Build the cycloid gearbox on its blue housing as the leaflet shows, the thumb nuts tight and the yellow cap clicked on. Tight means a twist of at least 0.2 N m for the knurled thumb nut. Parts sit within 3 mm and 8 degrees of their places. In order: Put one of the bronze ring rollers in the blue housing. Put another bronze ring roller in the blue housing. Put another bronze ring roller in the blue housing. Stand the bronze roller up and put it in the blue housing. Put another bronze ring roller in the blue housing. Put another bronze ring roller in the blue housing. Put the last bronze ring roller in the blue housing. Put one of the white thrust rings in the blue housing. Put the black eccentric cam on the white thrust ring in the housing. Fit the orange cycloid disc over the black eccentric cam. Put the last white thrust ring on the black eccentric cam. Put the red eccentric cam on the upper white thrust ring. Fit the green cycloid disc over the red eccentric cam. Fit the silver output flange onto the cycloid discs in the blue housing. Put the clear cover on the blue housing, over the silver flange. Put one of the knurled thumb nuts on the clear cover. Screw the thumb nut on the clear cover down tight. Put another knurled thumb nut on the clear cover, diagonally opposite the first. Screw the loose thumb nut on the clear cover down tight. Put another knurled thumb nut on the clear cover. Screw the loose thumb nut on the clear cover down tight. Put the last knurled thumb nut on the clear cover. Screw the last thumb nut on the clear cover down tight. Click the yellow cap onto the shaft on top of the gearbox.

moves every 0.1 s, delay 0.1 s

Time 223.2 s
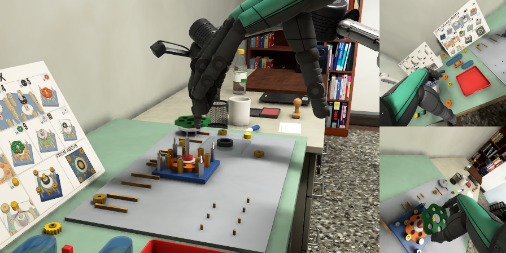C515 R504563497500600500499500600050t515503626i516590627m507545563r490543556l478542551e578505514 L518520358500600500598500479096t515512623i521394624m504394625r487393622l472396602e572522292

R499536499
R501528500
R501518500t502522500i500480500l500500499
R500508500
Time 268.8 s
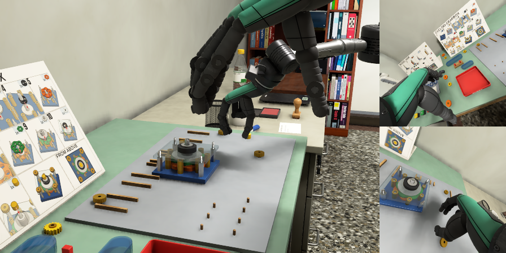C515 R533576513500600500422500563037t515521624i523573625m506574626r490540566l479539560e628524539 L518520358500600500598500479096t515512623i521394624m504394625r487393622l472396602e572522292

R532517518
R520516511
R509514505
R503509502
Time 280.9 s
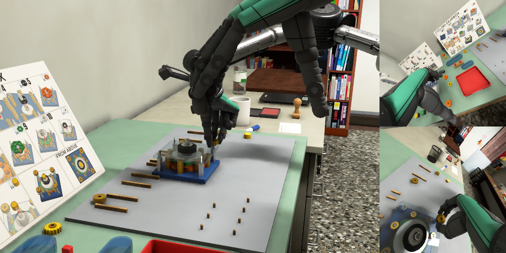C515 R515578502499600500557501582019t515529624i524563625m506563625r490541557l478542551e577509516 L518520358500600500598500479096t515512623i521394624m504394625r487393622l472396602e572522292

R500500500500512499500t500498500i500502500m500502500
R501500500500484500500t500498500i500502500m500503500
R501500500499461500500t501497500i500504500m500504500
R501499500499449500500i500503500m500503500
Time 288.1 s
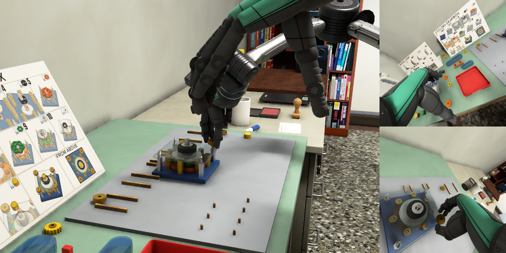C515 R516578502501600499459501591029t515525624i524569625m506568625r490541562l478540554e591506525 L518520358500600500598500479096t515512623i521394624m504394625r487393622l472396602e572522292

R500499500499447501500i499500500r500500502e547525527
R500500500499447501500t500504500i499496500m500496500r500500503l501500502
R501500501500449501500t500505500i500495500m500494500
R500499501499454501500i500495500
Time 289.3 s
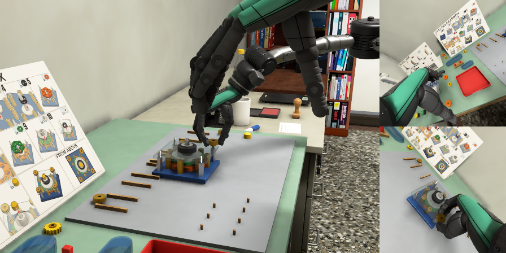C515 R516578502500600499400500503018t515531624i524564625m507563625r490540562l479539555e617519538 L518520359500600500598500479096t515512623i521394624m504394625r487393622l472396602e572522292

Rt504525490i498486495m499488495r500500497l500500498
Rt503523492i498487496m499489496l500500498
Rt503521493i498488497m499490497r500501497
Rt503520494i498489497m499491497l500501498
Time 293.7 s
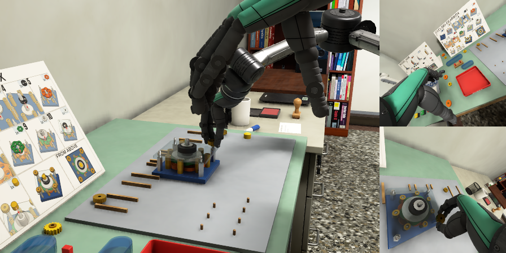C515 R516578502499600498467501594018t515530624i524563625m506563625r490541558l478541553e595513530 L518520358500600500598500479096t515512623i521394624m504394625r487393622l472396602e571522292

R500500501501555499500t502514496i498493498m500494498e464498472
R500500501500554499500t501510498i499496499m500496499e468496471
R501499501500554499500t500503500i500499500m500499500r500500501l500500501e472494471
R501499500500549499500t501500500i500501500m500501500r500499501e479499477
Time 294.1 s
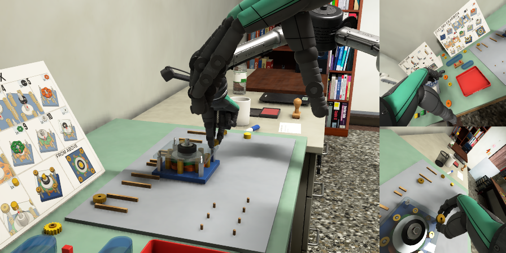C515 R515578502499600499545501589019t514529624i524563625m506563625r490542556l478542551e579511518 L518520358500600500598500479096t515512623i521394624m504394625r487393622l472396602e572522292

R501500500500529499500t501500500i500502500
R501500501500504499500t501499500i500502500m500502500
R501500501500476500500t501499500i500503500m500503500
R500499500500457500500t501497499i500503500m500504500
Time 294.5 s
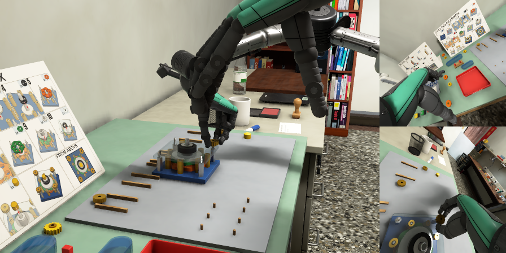C515 R515578503500600500568500573023t514526625i524565625m506565625r490541557l478542552e574511512 L518520358500600500598500479096t515512623i521394624m504394625r487393622l472396602e572522292

R501499500500448500500i500503500e525487519
R501499500500446500500 Le499501500
R501499500500447500500r500500502l501498502
R501501500500447500500r500500504l500499503
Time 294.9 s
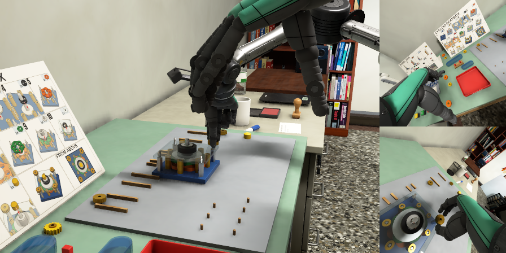C515 R516578503500600499499501600029t515524624i524568625m506568625r490541557l478542552e583506520 L518520358500600500598500479096t515512623i521394624m504394625r487393622l472396602e572521292

R499499500500447500500t500501501m500501500r500499503l501498505
R501500500500447500500r500500506
R501499500499447500500i499500500l501499504
R501500500499447500500t500503500i499496500m500497500r500500505l500500503
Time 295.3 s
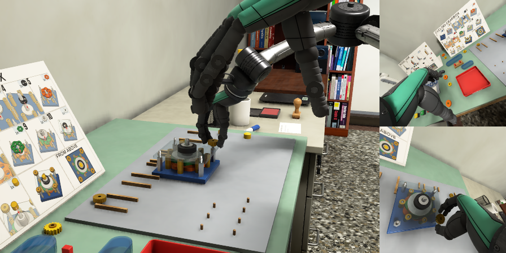C515 R516578502501600499429501570029t515525625i524569625m506569625r491540563l479539557e600509531 L518520358500600500598500479096t515512623i521394624m504394625r487393622l472396602e572522292

R500500501499449501500t500506500i500495500m500495500l500500502
R500499501499453501500i500495500
R500499501499470501500t500503499i500498499m500499499
R500499501499488501500t501512496i499493498m500495497r499500498l500500499
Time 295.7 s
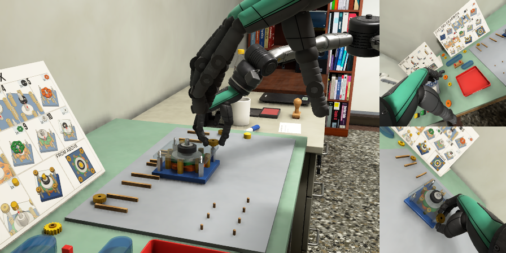C515 R516578502501600500400501507022t515529625i524566626m506566626r491540566l479539559e615517537 L518520359500600500598500479096t515512623i521394624m504394625r487393622l472396602e572522292

Rt502522492i498489496m500490496r500500497l501500497
Rt503529489i498485495m500487495
R499499500499503500500t504534484i497481493m499484493r500500497
R500499500500519500500t504534485m499484493r500500497l501500498
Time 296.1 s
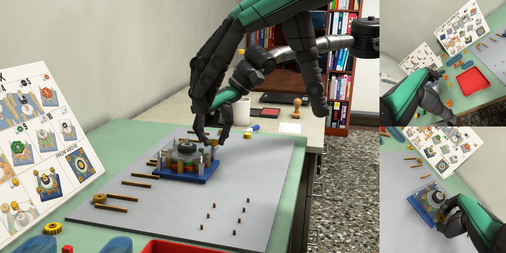C515 R516578502500600499400500503019t515531624i524565625m506564624r491540564l479539557e617518538 L518520358500600500598500479096t515512623i521394624m504394625r487393622l472396602e572522292

R500500499500539500500t505532486i497482494m499486494l500500498
R499499499500550500500t505529488i497483494m500489495r500500497l500500498
R499499499500553500500t505526489i497485495m501491496r500500497l500500498
R499499500501554500500t505523492i498487496m501492497l500501498
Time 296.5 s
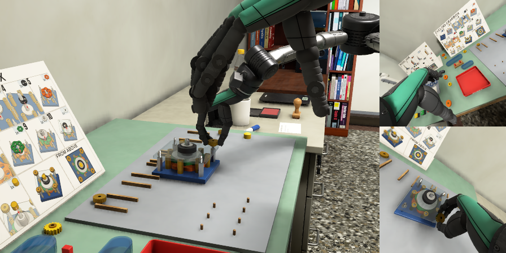C515 R516578502500600498416501555017t513531624i524564625m505562624r491540560l479539555e610515536 L518520358500600500598500479096t515512623i521394624m504394625r487393622l472396602e572522292

R499499500501555500500t504520493i498489497m501494498r500501497l500501498
R499499500500555499500t504518494m500495499l500501498e453489472
R499500501500555499500t504517495i498491498m500496499
R499499501501555499500t504515496m500496499r499501499l500501499e461499471
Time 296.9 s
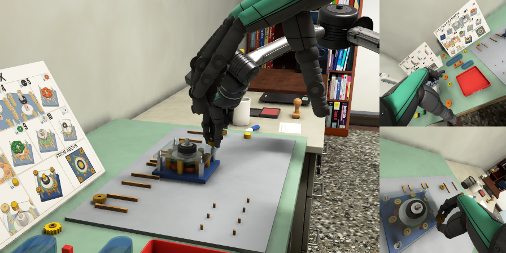C515 R516578502500600498481502598018t513530624i524564625m506563625r491541557l479540552e591511527 L518520358500600500598500479096t515512623i521394624m504394625r487393622l472396602e572522292

R499500501501555499500t504513497i498493498m500497499e465501471
R500500501500554499500t502506499i499498499m500499500r500501500e470497471
R500500501500553499500t500501500i500501500m500501500r501499500l500499500e477499475
R500499501500536500500t500500499i500502500
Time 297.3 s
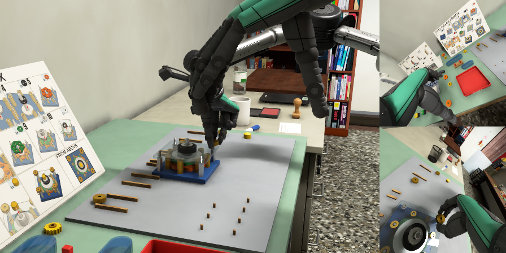C515 R516578502500600499556501583020t513528625i524564625m505563625r490541557l478541551e577510516 L518520358500600500598500479096t515512623i521394624m504394625r487393622l472396602e572522292

R500500501500513500500t501499500i500502500m500502500
R501500500500484500500t501499500i500503500m500502500
R501500500500461500500t501497500i500504500m500504500
R501499500500450500500e522488519
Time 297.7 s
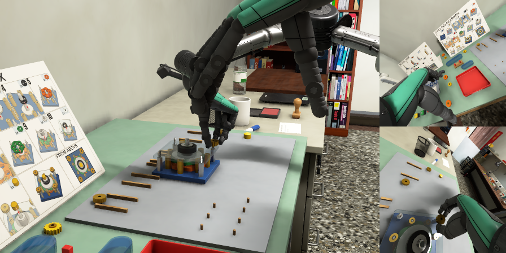C515 R515578503500600499552501586026t513526625i524567625m506566625r491540557l478540551e577509515 L518520358500600500598500479096t515512623i521394624m504394625r487393622l472396602e572522292

R501499500500447500500t500498499m500501500
R501499500500447500500m500501500r500499502l500500503
R501500500500447500500t501500500r499501505
R500500501500447500500m501501500r499500505l501499506
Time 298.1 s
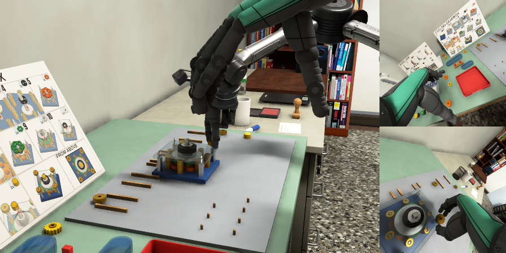C515 R516578502500600499486501599029t513524624i524569625m506568625r491540558l478540553e586506522 L518520358500600500598500479096t515512623i521394624m504394625r487393622l472396602e572522292

R500500500500447500500r499499504
R501499500500447501500r500501504l501499504
R501499501500447501500t501501500i500498500m500499500r500500504l500500503
R501500501499448500500t501504500i500495500m500496500r500501503e539525517
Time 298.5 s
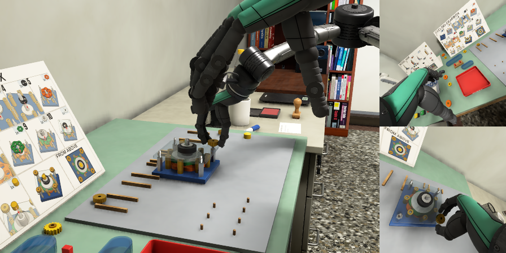C515 R516578502501600499420501560029t514524624i524569625m506568625r490540564l479539558e603510533 L518520358500600500598500479096t515512623i521394624m504394625r487393622l472396602e572522292

R500500501499451500500
R500500502499464501500t500504500i500495500m500499500
Rt500504500i499499500m500501500
R500499500499496501500t501508498i499494498m500496498l500500499
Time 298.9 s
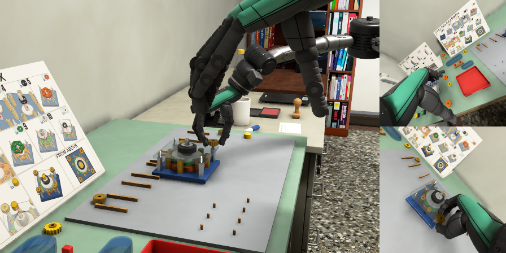C515 R516578502500600500400500503023t515528624i524566626m506566625r490540566l479539560e616518538 L518520359500600500598500479096t515512623i521394624m504394625r487393622l472396602e572522292

R500500500t502523492i498486496m499488496r500500497l500500497
Rt505535484i497479492m499481492l501500497
Rt503527489i497484494m499487495r500500497
Rt503522492i497487496m500491497r500500497l501501497
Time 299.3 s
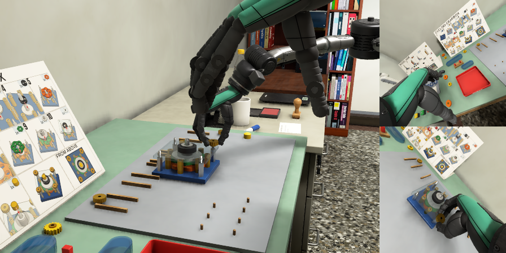C515 R516578502500600499400500502017t515531624i524564625m506563624r490540563l479539557e617519538 L518520358500600500598500479096t515512623i521394624m504394625r487393622l472396602e572522292

R500499500500505499500t502519493i498489496m500492497
R500500500500523499500t502517494i498490497m500493498r500500497e490502499 Le500499500
R500500500500542499500t502514495i498491497m500494498r500500497l500500498
R501500500500551500500i498491497l500500498
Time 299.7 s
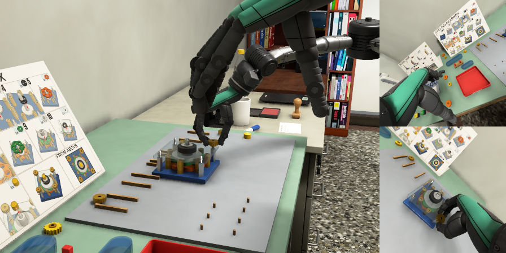C515 R516578502501600499403501524018t515530624i524564625m506563625r490540560l479540555e615519538 L518520359500600500598500479096t515512623i521394624m504394625r487393622l472396602e572522292

R500500500501554500500t502516495i498490497r500501497l500500498
R500500500501554500500t502520494i498488497m500492497l500501498e454485480
R500500500500554500500t503524492i498486496m500491496
R500500500500554500500t503524491r499501499e455487472
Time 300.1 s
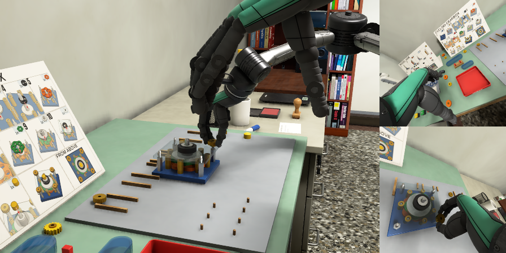C515 R516578502500600499448501585019t515530624i523564625m506563624r490541557l479541552e600515532 L518520358500600500598500479096t515512623i521394624m504394625r487393622l472396602e572522292

R500500500500554499500t503526491i498486495m499490496l500501499
R500499501500554499500t503523492i498487496r500501499e462498471
R500500501500554499500t502517495i499490497m500493498e467494470
R501500501500554499500t501506498i500497499m501498499e471490469
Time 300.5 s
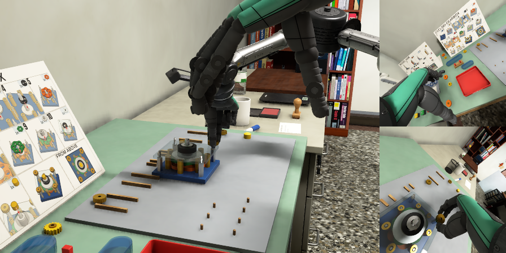C515 R516578502499600499524501597018t514529624i524563625m506562624r490542556l478542551e583512522 L518520358500600500598500479096t515512623i521394624m504394625r487393622l472396602e572522292

R501499500500550499500t501500500i500501500m501501500r500499501l500499501e478496475
R500499500500531500500t501499500i499502500m500502500
R500500501500507500500t501499500i499503500m500502500
R500500501499479500500t501499500i500503500m500502500
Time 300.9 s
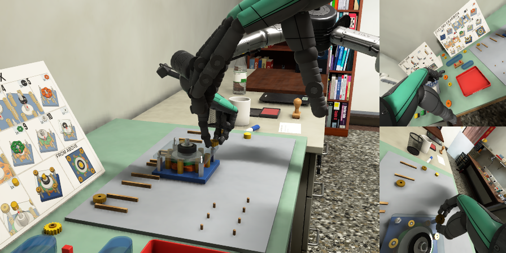C515 R516578502500600500573500569022t513527624i524565625m507564625r490541557l478541552e573510512 L518520358500600500598500479096t515512623i521394624m504394625r487393622l472396602e572521292

R500499501499458500500t501498500i500503500m500503500
R501499500500448500500m500502500e525486518
R501499500500447501500e529492524 Le498501500
R501499500500447500500
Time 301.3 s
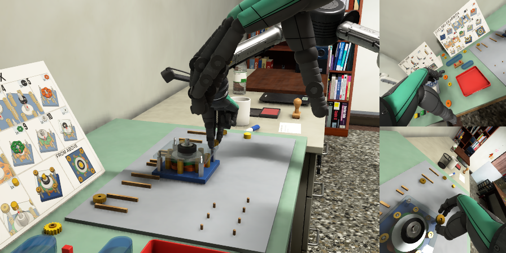C515 R516578503500600499521501598027t514525624i524568625m507567625r490541557l478541552e580507517 L518520358500600500598500479096t515512623i521394624m504394625r487393622l472396602e572521292

R501501500500447500500i500501500r500500502l501500501
R500499500500447501500m500501500r500500504
R501500500500447500500r500499503l501498505
R501500500500447500500m500502501r500499506l500499504
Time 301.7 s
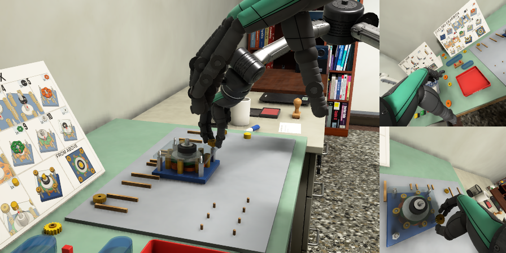C515 R516578502501600499445501584028t514525624i524569625m507567625r490541560l479541553e595508528 L518520358500600500598500479096t515512623i521394624m504394625r487393622l472396602e572522292

R500500500499447500500t501503500i500497500m500498501r500500506l500499506
R500500501499449500500t501505500i500495500m500496500
R500499501499452501500i500495500m500495500
R500499501499468501500t500504500i500499500m500496500
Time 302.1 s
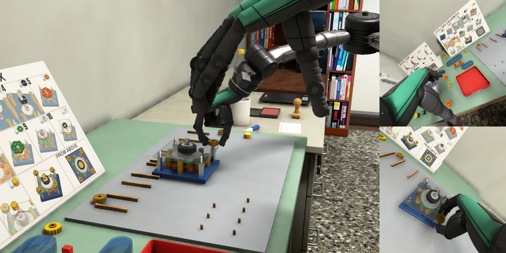C515 R516578502501600500403501523023t515528624i524566626m507566625r490540566l479539559e612515536 L518520359500600500598500479096t515512623i521394624m504394625r487393622l472396602e572522292

R500499501499487501500t500506499i499496499m500496499r500500499
R500500500t501520493i498489496m499491495r500500497l500500498
Rt503531487i497483494m499485493l501500497
R500500500499500500500t502527489i498485495m499487494r500500497
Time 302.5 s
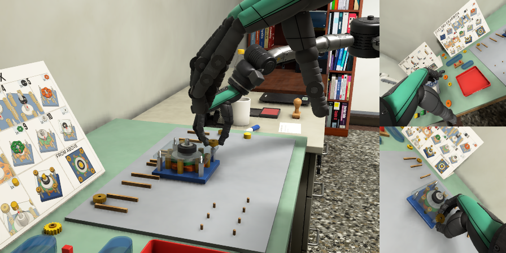C515 R516578502500600500400500503019t516530624i524564625m506564625r490541564l478539558e617518538 L518520358500600500598500479096t515512623i521394624m504394625r487393622l472396602e572522292

Rt501519494i499489497m500490497r500500497l501501497
R500499500500508500500t501518494m500491497
R500500500500527500500t501517494i498490497m500492497r500500497l500500498e489501499
R500500500500544499500t501514496i498492498m500493497r500500497l500500498
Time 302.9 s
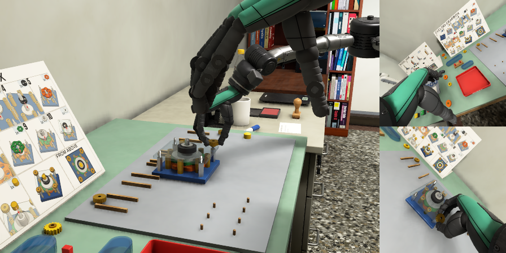C515 R516578502500600499401500512018t515531624i525564625m506563625r491541561l479540555e617518538 L518520358500600500598500479096t515512623i521394624m504394625r487393622l472396602e572522292

R500500500500552500500l500500498
R500499500501554500500t502516495i498491497m500492497r499501497l500501498
R500500500501554500500t502518494i498491497l500501498
R500500500500554499500e453486474
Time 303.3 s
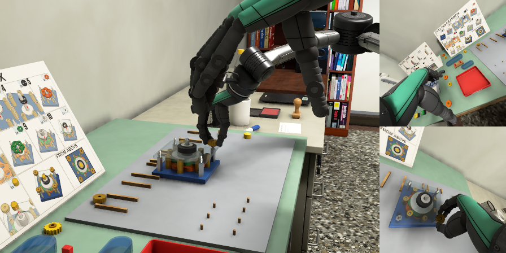C515 R516578502500600498435501576018t515530624i524564625m506563625r490541558l479541553e604515534 L518520358500600500598500479096t515512623i521394624m504394625r487393622l472396602e571522292

R500500501500554499500r500501499e456486471
R500499501501555499500l500501499
R501500501501555499500
R501500501500554499500t502513496i499494498m500495498e470498473
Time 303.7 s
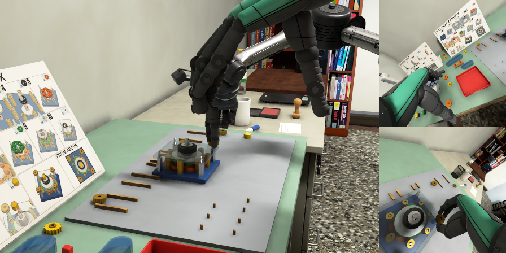C515 R516578502499600499509501600018t514530624i524563625m506563625r490542557l478542551e585510523 L518520358500600500598500479096t515512623i521394624m504394625r487393622l472396602e572521292

R501500501500554499500t500503500i500499500m500499500l500499500e474494472
R500499501500547499500t500499500i500501500m500501500
R501499500500527499500t500499500i500502500m500502500l500499501
R501500501500502500500t501499500i500503500m500502500
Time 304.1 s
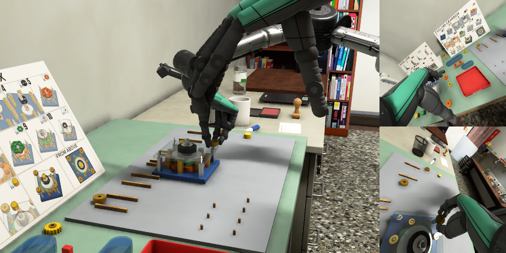C515 R515578503500600500572500570021t513527624i524564625m506564625r490542557l478541551e574510513 L518520358500600500598500479096t515512623i521394624m504394625r487393622l472396602e572522292

R500499501500474500500t501499500i500503500m500503500
R500499500500455500500t501498500m500503500
R501499500500448500500
R501500500500447500500
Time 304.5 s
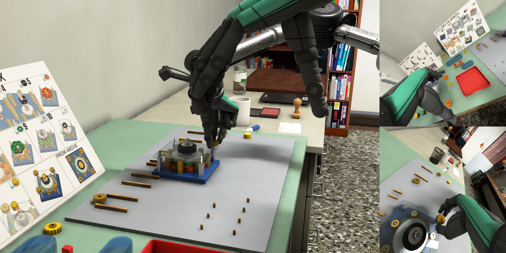C515 R515578503500600499536501593027t514525624i524567625m506567625r490542557l478541552e577509516 L518520358500600500598500479096t515512623i521394624m504394625r487393622l472396602e572522292

R501500500500446500500t501500500i500501500m500501500r500499502l501499502
R501500500500447500500m500501500r500499504l501498503
R501499500500447500500i500501500m500501500r500499503l501499506
R500499500500447500500r500499506
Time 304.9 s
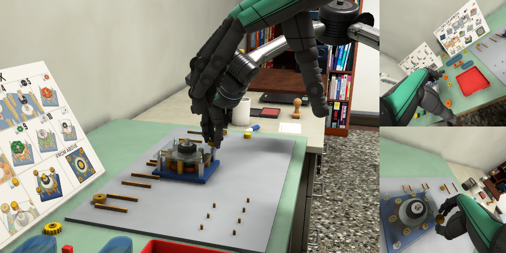C515 R516578502500600499459501591028t515525624i524568625m506568625r490541559l478539554e591508526 L518520358500600500598500479096t515512623i521394624m504394625r487393622l472396602e572522292

R500500500499447500500l500500503
R501500501499447500500t500504500i500497500m500497500r500500505l500500503
R501500501499449501500t500505500i500496500m500496500r500500503
R500499501499454501500t500505500i500496500m500496500
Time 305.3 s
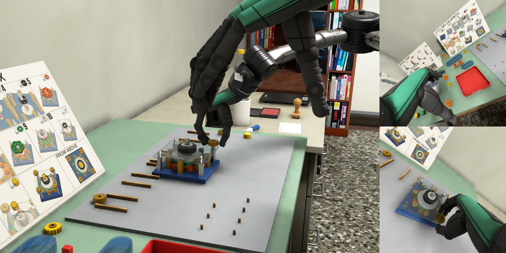C515 R516578502501600500407501536026t515527624i524567625m506567625r490540565l478539559e610514536 L518520358500600500598500479096t515512623i521394624m504394625r487393622l472396602e572522292

R499499501499472501500t500501500i499500500m501500500
R499499501499490501500t501511497i499495499m500495498r500500499l501500499
Rt503525490i498488496m500489495r500500497l501500497
Rt504535484i498483494m499484493
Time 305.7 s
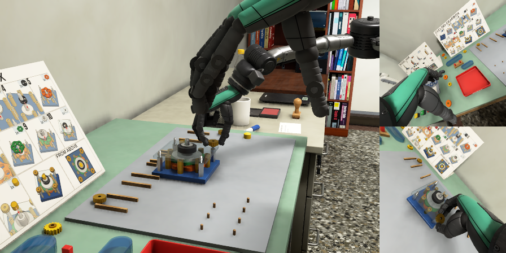C515 R516578502500600500400500502021t515529624i524565625m506565625r490540566l479539559e617518538 L518520358500600500598500479096t515512623i521394624m504394625r487393622l472396602e572522292

R500500500499504500500t504533485r500500497
R500500500500521500500i498483495m499485494r500500497l501500497
R500499500500540499500t505531487i498484495
R500499499500551500500t504528488i497485495m499487494r500500497
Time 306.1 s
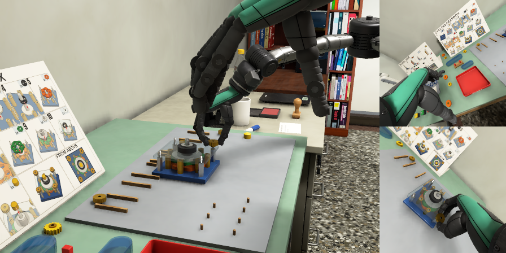C515 R516578502500600499402501522018t514532623i525565625m506564624r490540562l479539556e616518538 L518520359500600500598500479096t515512623i521394624m504394625r487393622l472396602e572522292

R499500499500554500500t504525490i497487495m499488495r500500497l500500498
R499500500500554500500t504521493i497489497m500491497l500500498
R499499500501554499500t505519494i498491497m500493498r500501497l500500498
R499499500501555499500t505518494m501494498l500501498e452487471
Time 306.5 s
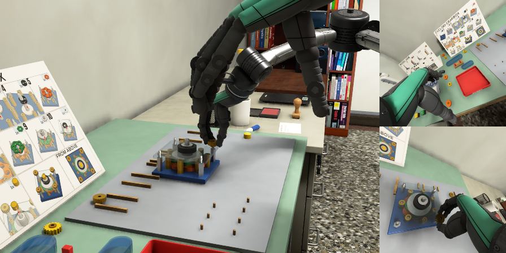C515 R516578502499600498446502584018t513531624i524564625m506562624r491540559l479540553e601513532 L518520358500600500598500479096t515512623i521394624m504394625r487393622l472396602e572522292

R499500501501555499500t504517495i499492498m500495498
R499499501501555499500t504516495i499493498r499501499
R500500501500555499500t503514496i499495498m500496498e467500472
R500500501500554499500t501506499i499498500m500499500r500501500e472494471
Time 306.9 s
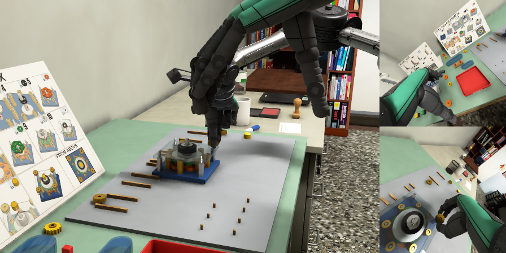C515 R516578502500600499523501597019t514530624i524564625m506563625r490541557l479541552e583511521 L518520358500600500598500479096t515512623i521394624m504394625r487393622l472396602e572522292

R500499501500552500500t500499500i500501500m500501500r501499500
R500499501500534500500i500502500m500501500
R500500501500510499500t501499500i500502500m500502500
R500500501500482499500t502499500i500503500m500502500
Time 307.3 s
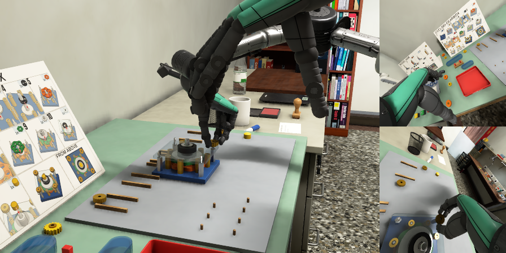C515 R515578502499600499573501569023t512527624i524565625m506564625r491540557l479541552e574511513 L518520358500600500598500479096t515512623i521394624m504394625r487393622l472396602e572522292

R501500501500460500500t501498500m500503500e515487512
R501499500500449500500i500501500
R501499500500447500500t500499499
R501499500500447500500r500500502l500499502
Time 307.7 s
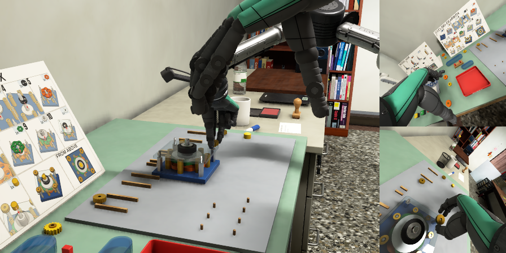C515 R516578503500600499523501597027t514525624i524567625m506567625r491540557l479541552e579507517 L518520358500600500598500479096t515512623i521394624m504394625r487393622l472396602e572522292

R501500500500447500500t501500500i500501500m500501500r499500504l500499503
R501500500500447500500r499499504
R500499500500447500500r499501504l500501504
R500499500499447500500r500500504l500500503
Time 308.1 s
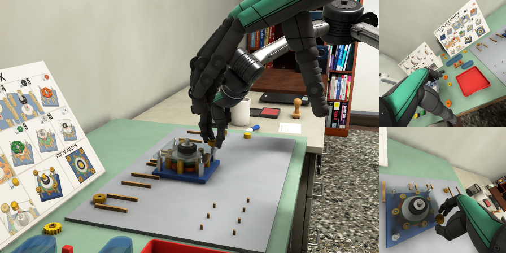C515 R516578502501600499447501585028t514525624i524568625m506568625r490540561l479540554e594508528 L518520358500600500598500479096t515512623i521394624m504394625r487393622l472396602e572522292

R501500500499447500500t500502500i500499500m501499500r500501505l500499505
R501501501499448501500t500505500i500496500m501496500
R500500502499451501500r500500502
R500499502499466501500t500504500i500496500m500496500
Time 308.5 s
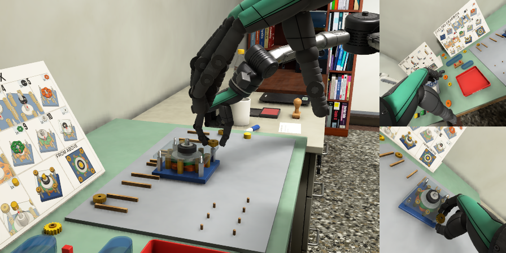C515 R516578502501600500403501524024t515528624i524567625m507566625r490540566l478539560e612515536 L518520358500600500598500479096t515512623i521394624m504394625r487393622l472396602e572522292

R500499501499485501500t501505498i499497499m500498499
Rt502521493i498489497m499491497r500500498l501501498
Rt504534485i497482494m499485493r500500497
R500499500499502500500t504536483i497481493m499483492l501501497
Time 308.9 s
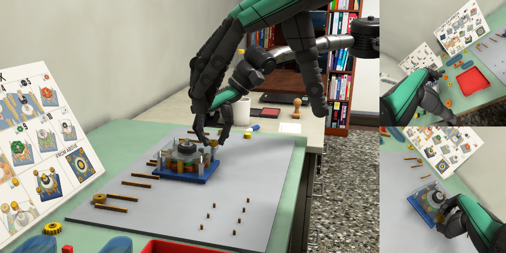C515 R516578502500600500400500502019t515531624i524565625m506564625r490540565l479539559e617518538 L518520358500600500598500479096t515512623i521394624m504394625r487393622l472396602e572522292

R500499500499516500500i497480493r500500497l501500497
R500500500500535499500t504533485i497481493m499484493r500500497e483497497
R499499500500548499500t504530487i497483494m500486494l500500498
R499499500500553500500t503527489i497484495m500487495r500500497l500500498
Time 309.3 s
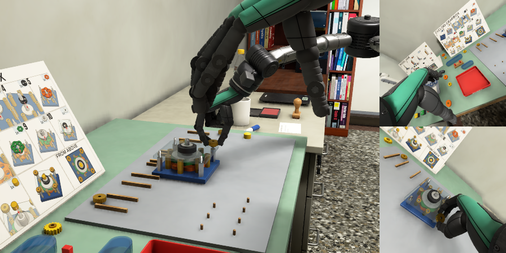C515 R516578502501600498406501534017t515532623i524565625m505563624r490540561l479539556e614518537 L518520358500600500598500479096t515512623i521394624m504394625r487393622l472396602e572522292

R499499500501554500500t503524491i498487496m500490496l500500498
R500500500501555500500t502521493i498489497m500492497r500501497l500501498e451484476
R500500501501555499500t502518494i498491497m500493497l500501498
R500500501501554499500t502515495i498492498m500495498r500501498l500501498e457490471
